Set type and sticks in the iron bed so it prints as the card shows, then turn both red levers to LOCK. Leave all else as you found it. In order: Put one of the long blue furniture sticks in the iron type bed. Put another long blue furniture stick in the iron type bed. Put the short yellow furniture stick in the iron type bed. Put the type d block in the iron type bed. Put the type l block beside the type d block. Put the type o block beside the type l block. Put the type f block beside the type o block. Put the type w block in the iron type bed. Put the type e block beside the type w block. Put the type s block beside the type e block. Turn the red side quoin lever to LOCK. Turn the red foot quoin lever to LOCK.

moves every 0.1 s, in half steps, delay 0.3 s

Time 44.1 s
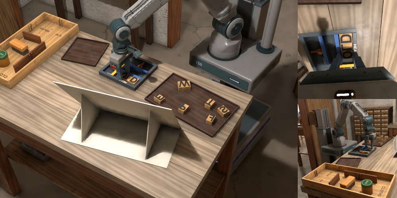C546 R471798581500600500443500418041e543704617

R605472424
R607478421500498500500
R607484423
R607488423
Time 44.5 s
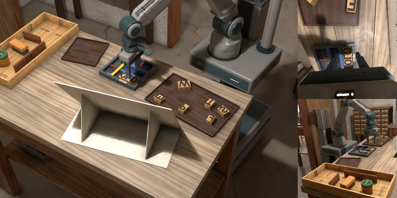C546 R484790571500600500443500418054e552699617

R607492421500498498500
R607496421
R607498421
R609500423500498500500
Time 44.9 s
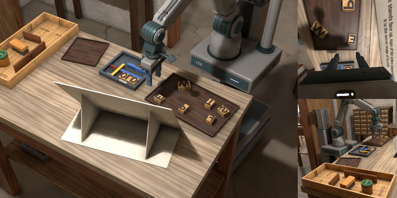C546 R505786555500600500444499417054e561696615

R609506421
R607512423500498500500
R605522424
R602528426e529520449
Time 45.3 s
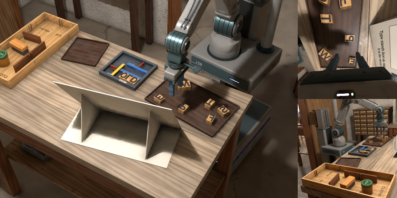C546 R526786540500600500445500416054e567696611

R587528437500498500500
R567522450
R537512474
R515506489
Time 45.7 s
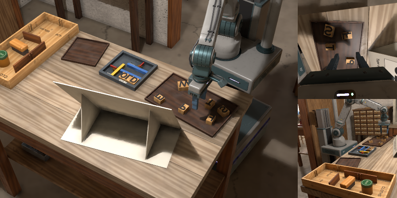C546 R547790524500600500446500416054e572699602

R502500499
hold
hold
R500518500500496500500
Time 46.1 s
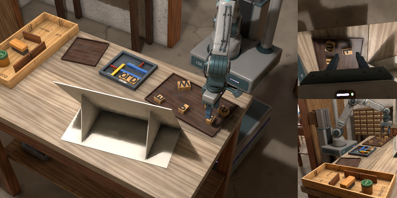C546 R557793518499600500446500416054e575701597

R500538500500492500500
R500544500
R500534500
R500518502
R500508500498500500460
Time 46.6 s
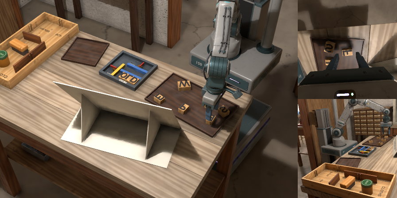C546 R557796518500600500449500414054e575702596

R500500500498500500460
R500498500500500500460
R500498500500500500490
R500496500500500500490
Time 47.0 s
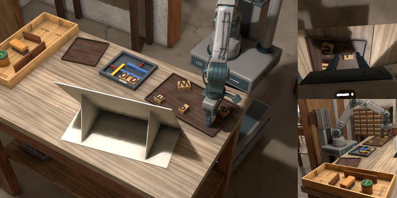C546 R557801518500600500449500414051e574703594

R500476502500500500490
R495456503500504500500
R475444517500524500500
R450450535500550498500
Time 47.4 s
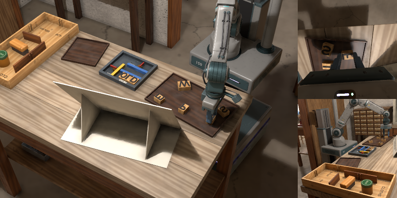C546 R557800518500600500449500414037e574703595

R423458555500576498500
R406466568500592500500
R398474572502600500500
R398482574502600500500
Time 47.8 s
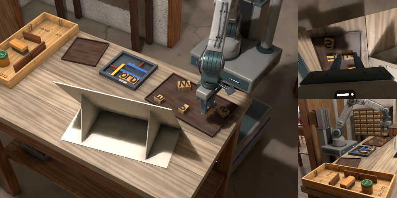C546 R551790522500600500431500427037e574700600

R398488572502600500500
R398492574500602500500
R398498574500602500500
R395500576500602500500
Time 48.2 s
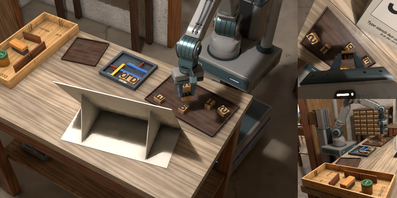C546 R531785536500600500401500487037e572696607

R395502576500602500500
R395502576500602500500
R396506574502600500500e473514485
R396508574502600500500
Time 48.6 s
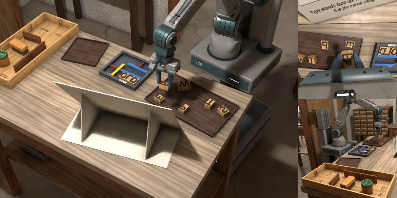C546 R510785551500600500416500555037e569696610

R398514572502600500500
R398518574500602500500
R398524572500602502500
R403526569500598502500
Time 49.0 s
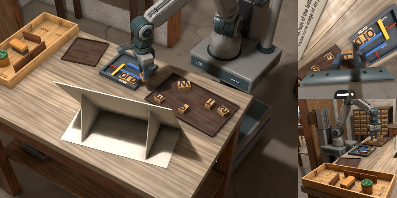C546 R490786566500600500471500596037e563698608

R418524558500582500500
R437520547500562500500
R465516526500534502500
R487510509500514502500
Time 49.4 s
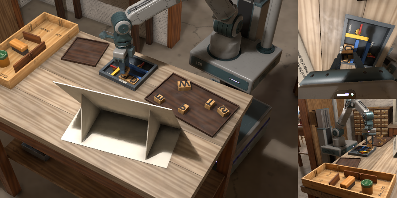C546 R470791581500600500539500592037e552704604

R500506500
hold
hold
hold
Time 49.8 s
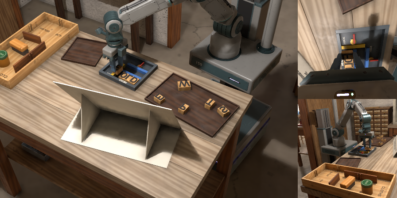C546 R464794585500600500558500581037e546709602

hold
R504502501500498500500
R506504499500496500500
R504508499
R502510499
R500514500
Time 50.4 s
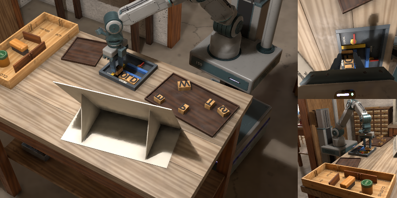C546 R464794585500600500558500582037e546709602

R502514500
R502512500
R502510499
R502510499
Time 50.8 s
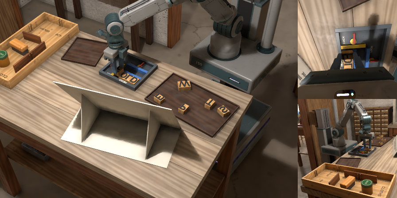C546 R465796585500600500557500582037e546709602

R503512497
R502512499
R502510499
R502508499
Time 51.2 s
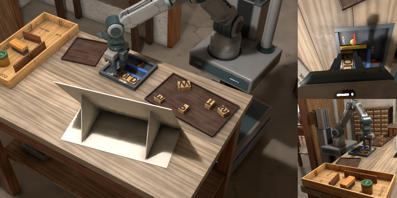C546 R465798585500600500557500582037e546709602

hold
hold
hold
R502500499500500498510
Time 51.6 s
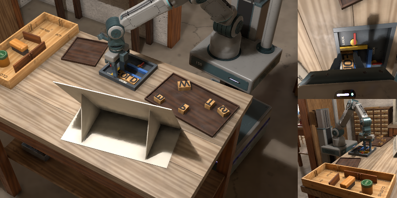C546 R465800585500600500557500582037e546709601

R502500499500500498504
hold
hold
R498492501
R500478502
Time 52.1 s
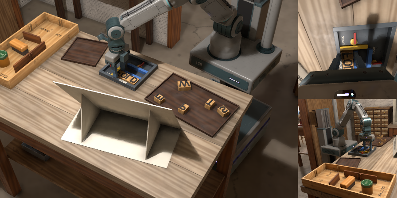C546 R465800585500600500557500582041e546710601

R513466505
R546464513
R571480519500500500460
R579512523
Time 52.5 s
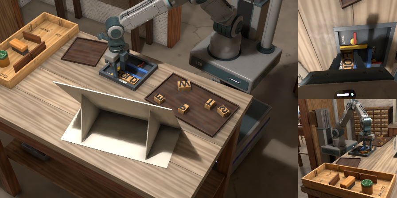C546 R465799585500600500557500582041e546709601

R562538517
R533550508
R510540500
R495524495
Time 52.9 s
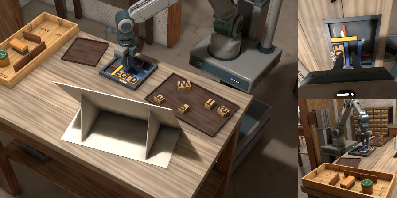C546 R477795588500600500557500582010e555702606

R492506490
R493500488
R494500490
hold
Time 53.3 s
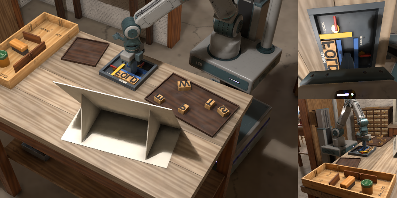C546 R481803589500600500557500582000e556702606

hold
hold
R504500507
R509496513e512494503
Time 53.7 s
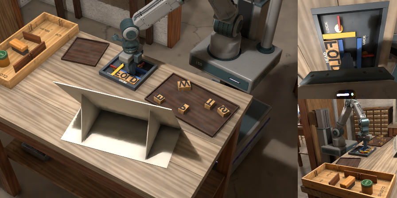C546 R480803587500600500557500582000e555703604

R507478512
R507460504
R520448493500492500500
R546448480500482500540
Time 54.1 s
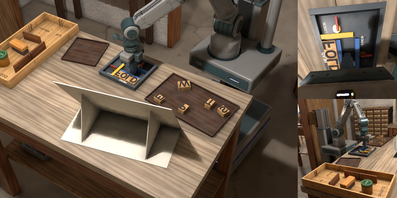C546 R481803588500600500557500582000e556702605

R574452466500472500540
R594460461500466500538
R605470455500464500500
R610480454500462500500
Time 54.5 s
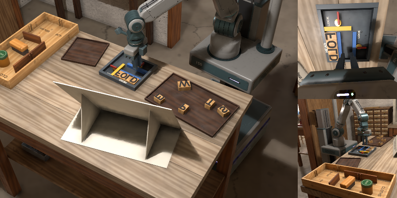C546 R487793586500600500550500587031e562698609

R612488453500462500500
R610496454500462500500
R608510454500462498500
R599524456500464498500
